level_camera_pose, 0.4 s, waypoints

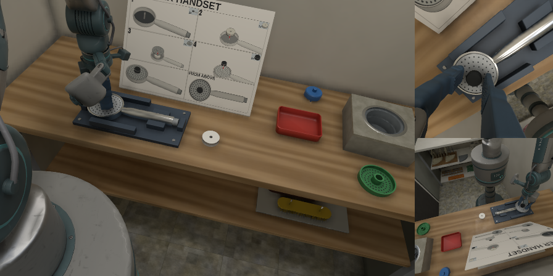R -225 588 635, 0 100 0, 42 0 -91, 41. Base. Camera 642, 7 74 67, 100 -9 0
R444647409500600500542500409041 B500500500

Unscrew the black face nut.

R439647409500600499449500414041
